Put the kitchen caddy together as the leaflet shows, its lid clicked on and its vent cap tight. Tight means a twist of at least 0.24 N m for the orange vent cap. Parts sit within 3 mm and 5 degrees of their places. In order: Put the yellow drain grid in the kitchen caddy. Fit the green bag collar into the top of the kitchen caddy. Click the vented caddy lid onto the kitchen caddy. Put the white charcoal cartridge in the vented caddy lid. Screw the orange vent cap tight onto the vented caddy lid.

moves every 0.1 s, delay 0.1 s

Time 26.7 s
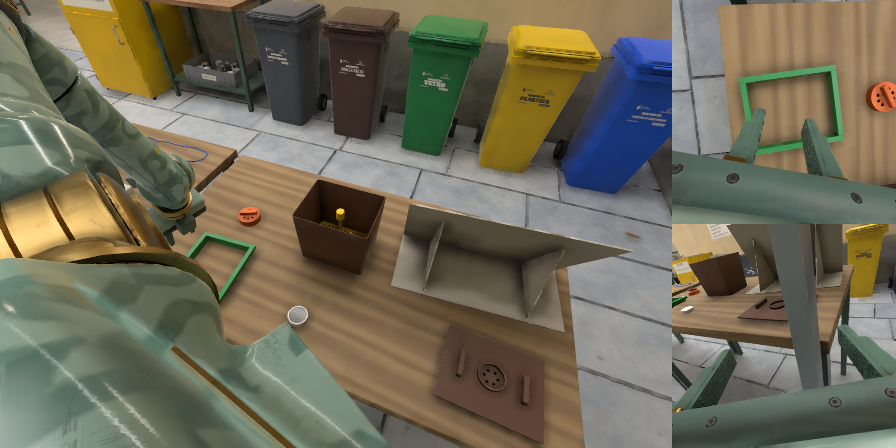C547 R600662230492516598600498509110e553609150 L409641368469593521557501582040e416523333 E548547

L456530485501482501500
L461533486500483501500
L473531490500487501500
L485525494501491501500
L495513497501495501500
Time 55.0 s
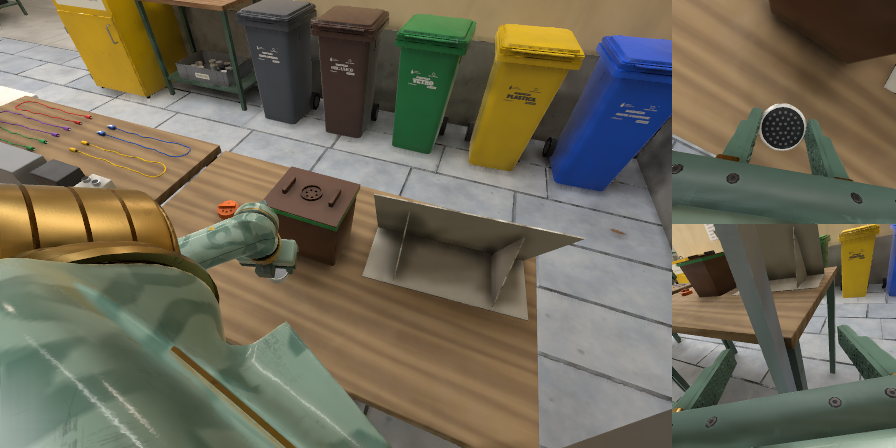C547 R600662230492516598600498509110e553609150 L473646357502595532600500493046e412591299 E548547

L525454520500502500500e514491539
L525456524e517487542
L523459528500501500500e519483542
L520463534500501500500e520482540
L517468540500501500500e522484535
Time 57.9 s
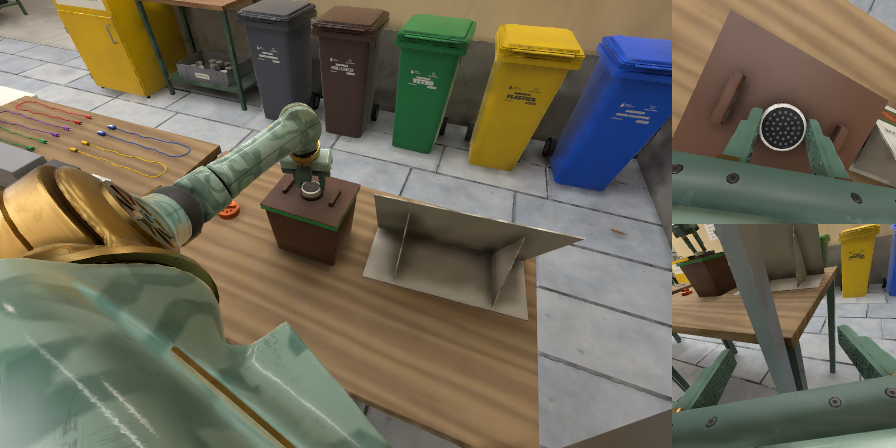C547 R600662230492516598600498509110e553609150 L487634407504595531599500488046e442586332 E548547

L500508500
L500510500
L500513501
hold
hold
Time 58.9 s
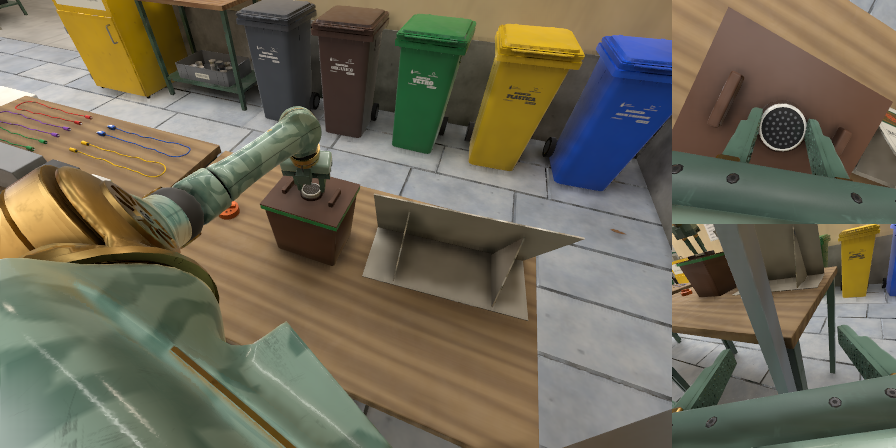C547 R600662230492516598600498509110e553609150 L487635407504595531599500488046e442586332 E548547

hold
hold
L500499499500500500516
hold
hold
L499500500
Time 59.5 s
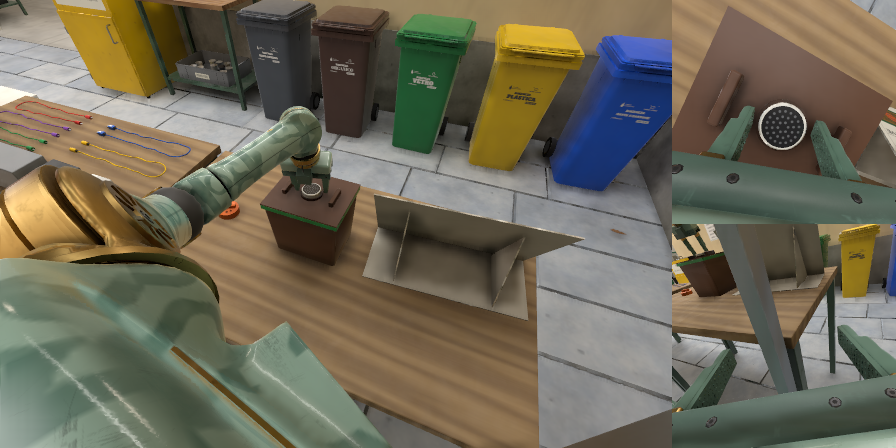C547 R600662230492516598600498509110e553609150 L487635407504595531599500488062e442586332 E548547

L499492500
L498477499e496495503
L491467494500496499500e488492502
L478467486498489498500e476489498
L470475476497483498478e467488491
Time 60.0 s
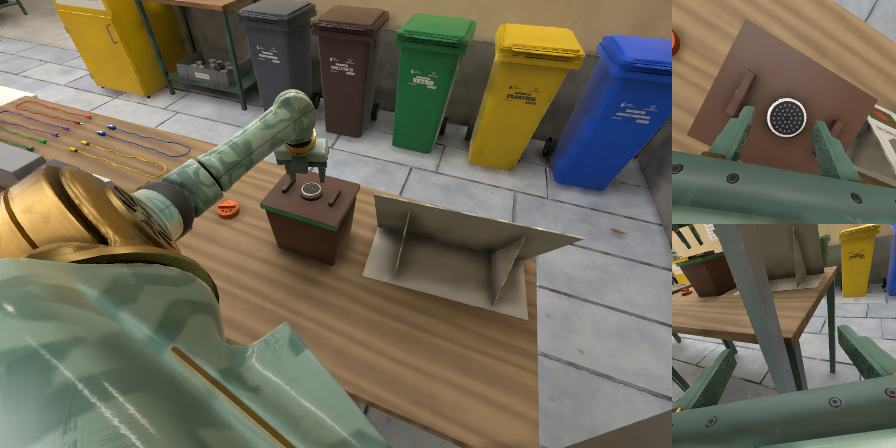C547 R599662230492516598600498509110e552609150 L482622404503595531600498496062e435582332 E548547

L468488467497481498500e463491484
L473499460497481497500e466498478
L482508454497481497500e472504475
L493513452497481498500e480506477
L502516451497481498500e487507481
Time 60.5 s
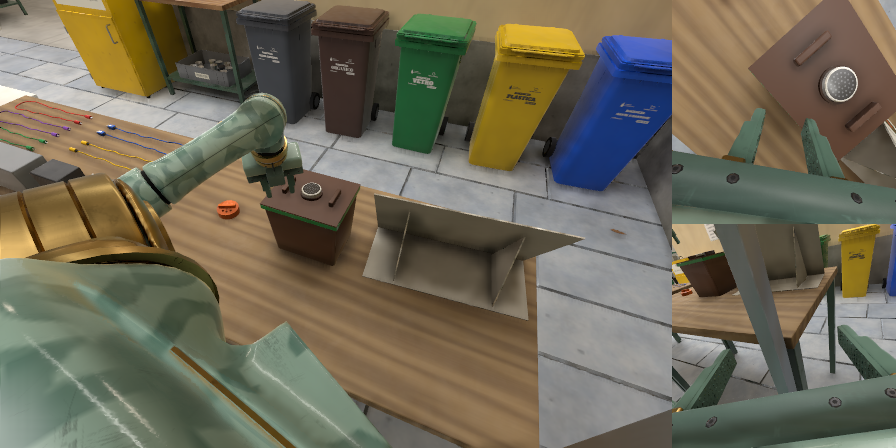C547 R600662230492516598600498509110e553609150 L471622382498596527595494531040e419582320 E548547

L509517452497481497500e493507485
L514518453496481497500e498508489
L517518454496481497500e501509491
L517519454497481497500e503510491
L513517457497482497500e503511490
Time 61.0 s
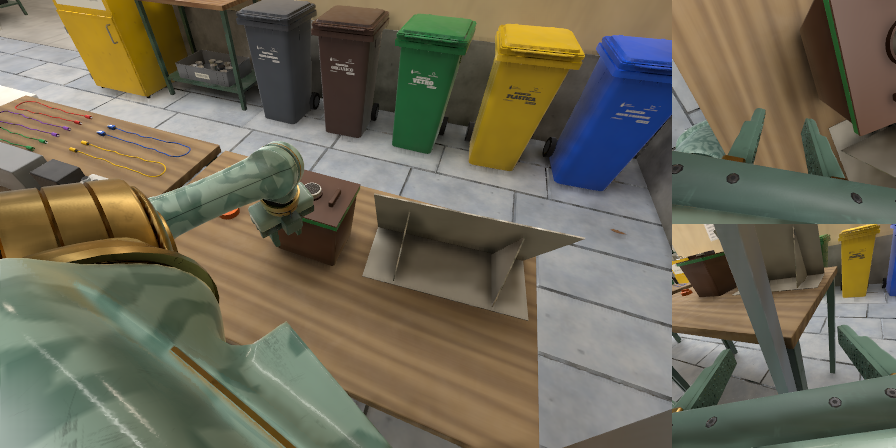C547 R600662230492516598600498509110e553609150 L479632356494598521577491563040e417587313 E548547

L508516461497485498500e501511487
L504512472498489498500
L502505487
L500501497499499500500
L500500500
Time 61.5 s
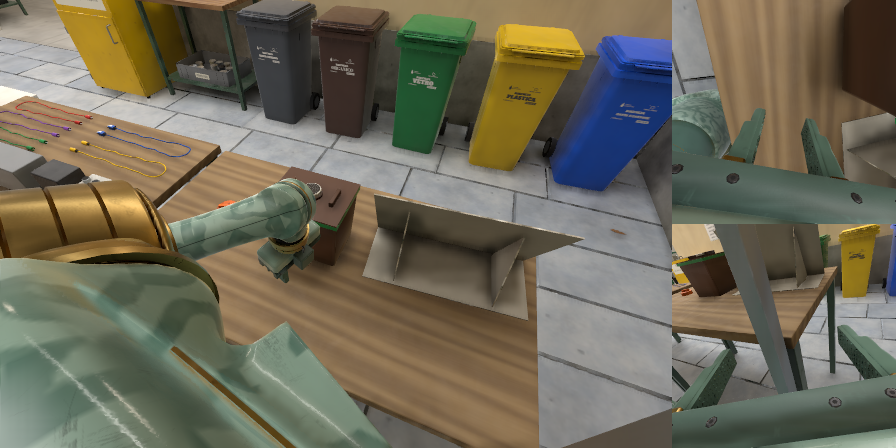C547 R600662230492516598600497509110e553609150 L481637344494598517565491575040e418591309 E548547

hold
B500501500
B499503499
B498506498
B496510498
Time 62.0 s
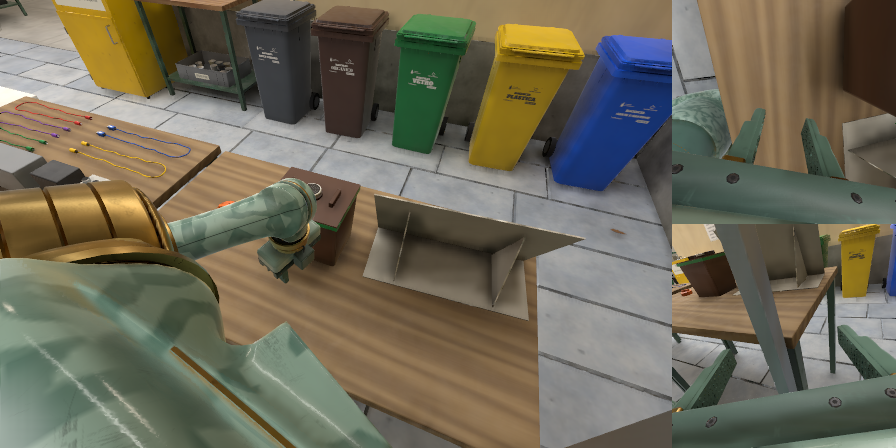C547 R599662230492516598600498509110e552609150 L481637344493598517565491575040e417591309 E548547

B495514498
B494517497
B493519496
B492522495
B491525495
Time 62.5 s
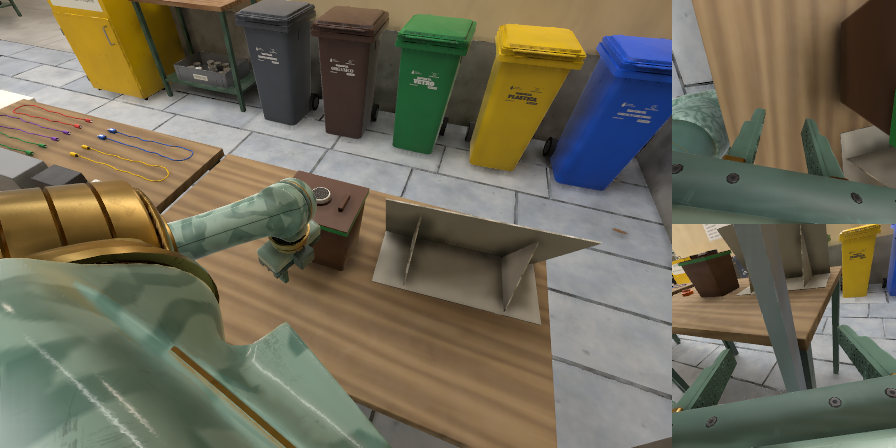C547 R599662230492516598600498509110e552609150 L481637344493598517565491575040e417591309 E548547

B489528494
B488531494
B488533493
B488535493
B487537493
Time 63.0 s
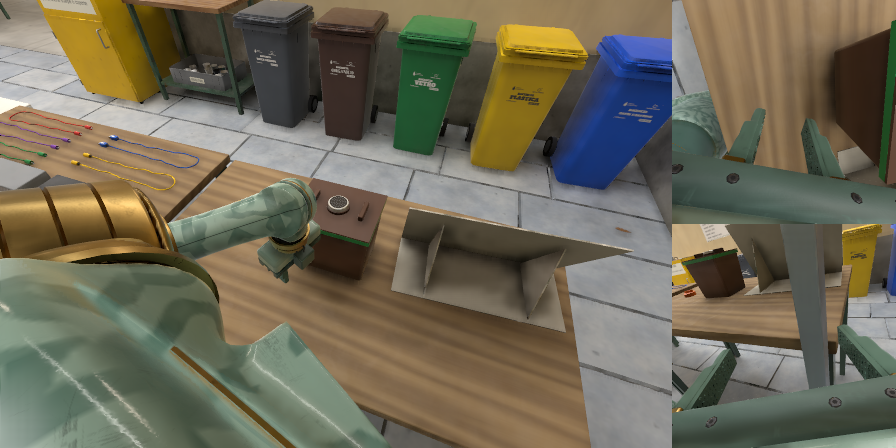C547 R600662230492516598600498509110e553609150 L481637344493598517565491575040e418591309 E548547

B486539492
B485540492
B485541492
B485541491
B485542491
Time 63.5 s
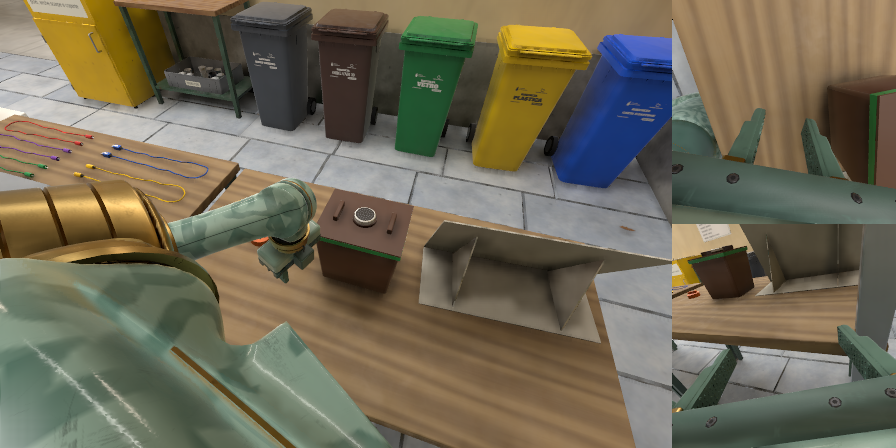C547 R600662230492516598600497509110e553609150 L481637344494598517565491575040e418590309 E548547

B485543491
B485542492
B484542492
B484542491
B485542491
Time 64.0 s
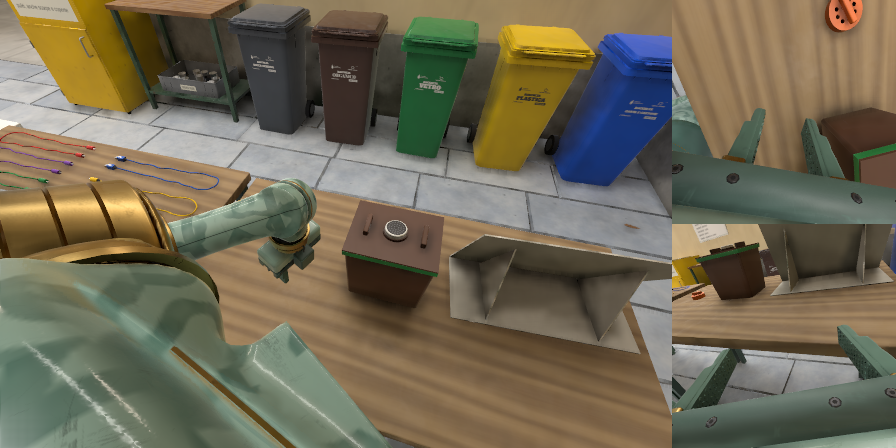C547 R600662230492516598600498509110e553609150 L481637344493598517565491575040e418591309 E548547

B486540492
B486538493
B486538492
B487536492
B488533493
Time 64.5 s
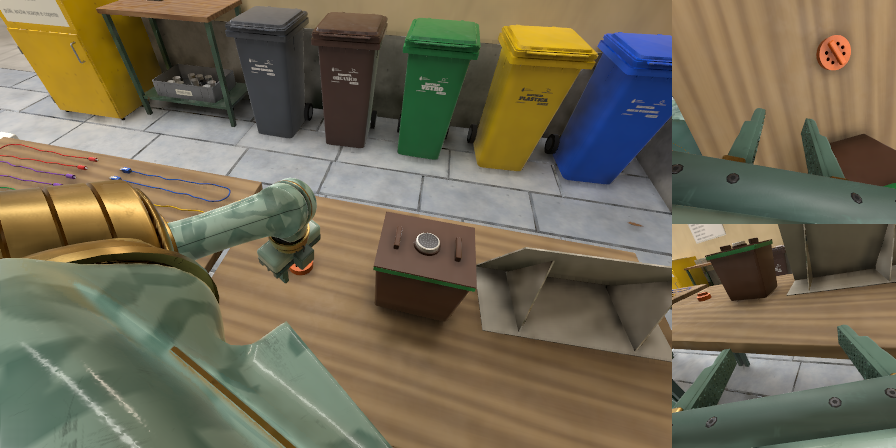C547 R600662230492516598600497509110e553609150 L481637344494598517565491575040e418591309 E548547

B489531494
B490529494
B490527495
B491524495
B492520496
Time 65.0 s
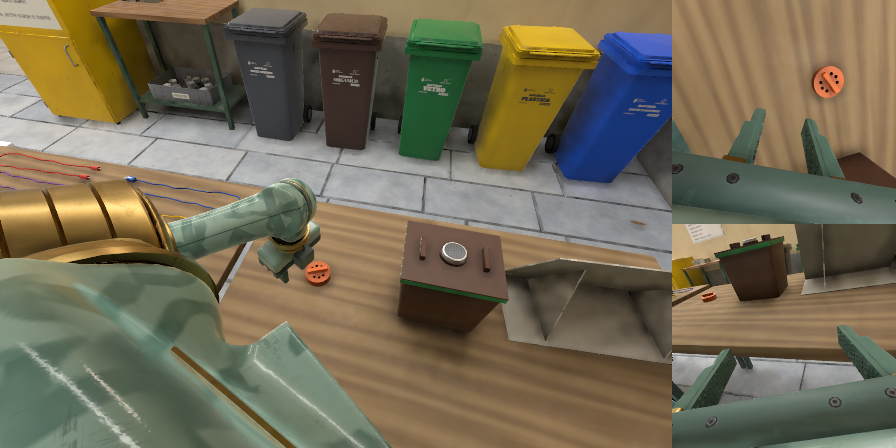C547 R600662230492516598600497509110e553609150 L481637344494598517565491575040e418591309 E548547

B494517497
B495514497
B496511497
B497508498
B498505499
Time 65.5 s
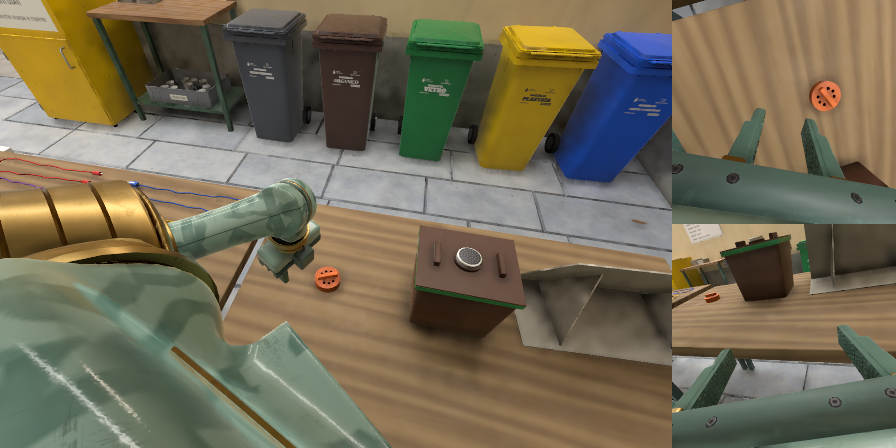C547 R600662230492516598600497509110e553609150 L481637344494598517565491575040e418591309 E548547

hold
hold
L503505503499496499500
L506510508499491499500
L509514512498486498500
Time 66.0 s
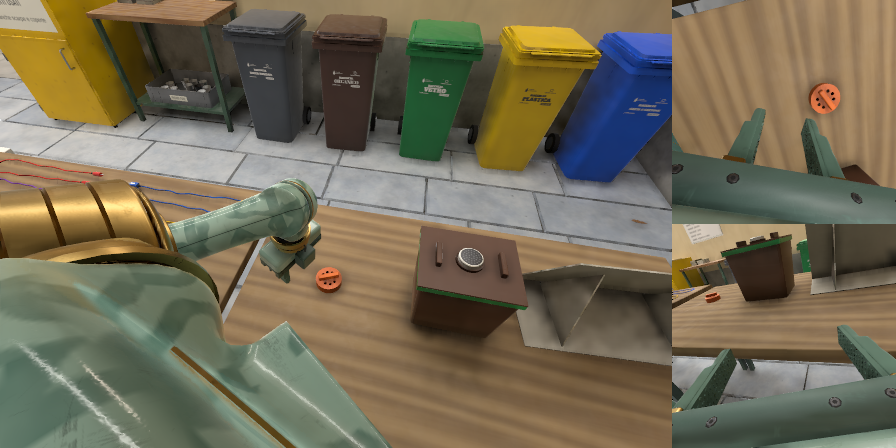C547 R600662230492516598600498509110e553609150 L482639346493599516560491580040e420592310 E548547

L511517514498483497500
L512519515498483497500
L512519514498483498500e522515499
L511518514498483498500e522514499
L511518515498483497500e521512500
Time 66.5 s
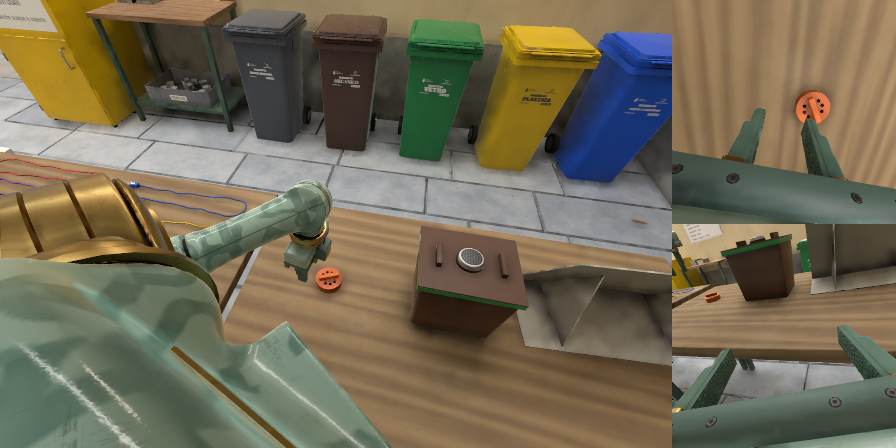C547 R600662230492516598600498509110e553609150 L488650354493599509530494595040e431600311 E548547

L512518515498482497500
L511518515498482497500
L512518515499483497500
L512518515499483497500
L512518515498483497500
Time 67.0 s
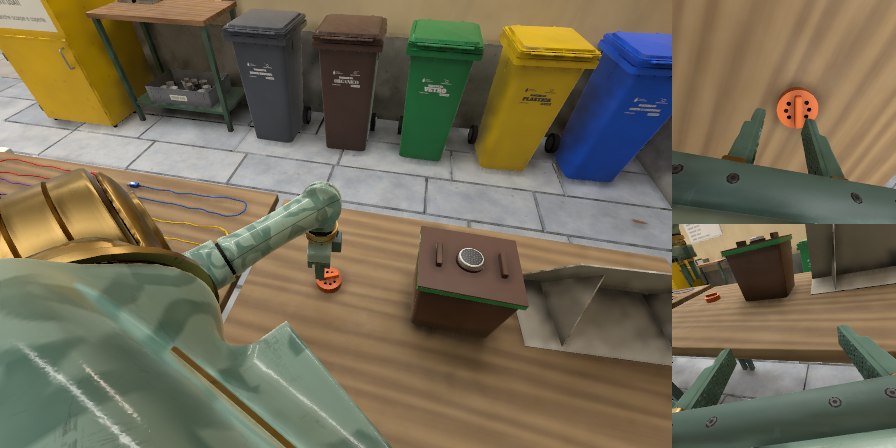C547 R600662230492516598600498509110e553609150 L495660363497600503496497600040e444604312 E548547

L511518515498483498500
L509514512499486498500
L506510508500490498500
L503505504500495499500
hold
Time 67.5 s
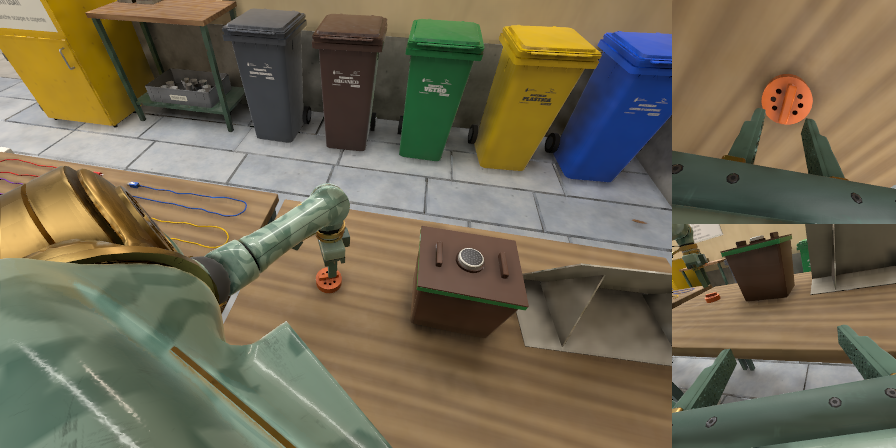C547 R600662230492516598600498509110e553609150 L499668368500600500473500596040e452605314 E548547

hold
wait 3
L499499501
hold
hold
hold
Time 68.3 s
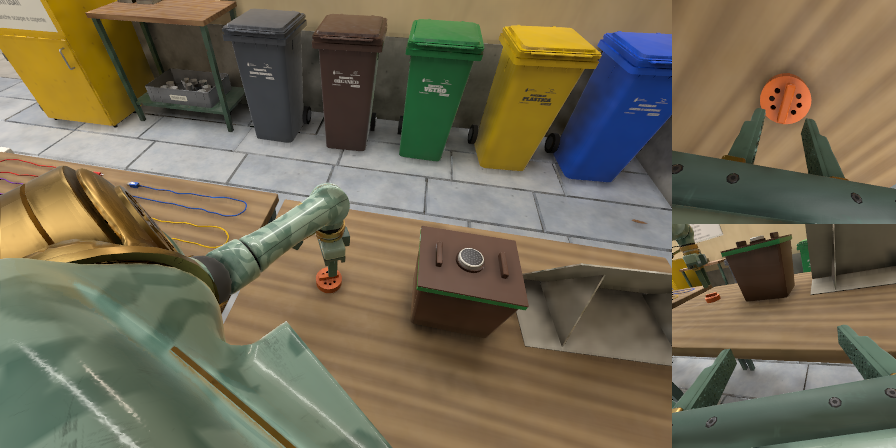C547 R600662230492516598600498509110e553609150 L499667368500600500474500596040e452605314 E548547

L498511500500501500500
L497522500500503500500
L497523500
L499519500
L500514500
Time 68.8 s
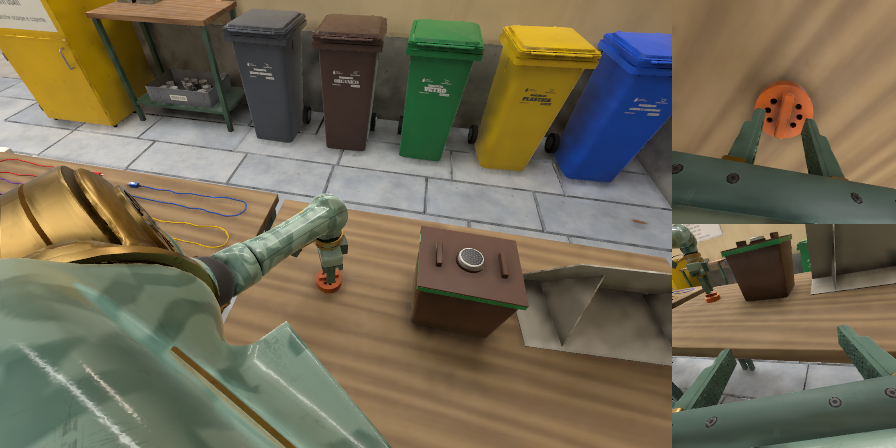C547 R600662230492516598600498509110e553609150 L498677369500600500476500597040e454605314 E548547

L500509499
hold
L500501500
hold
hold
L500499500500500500460
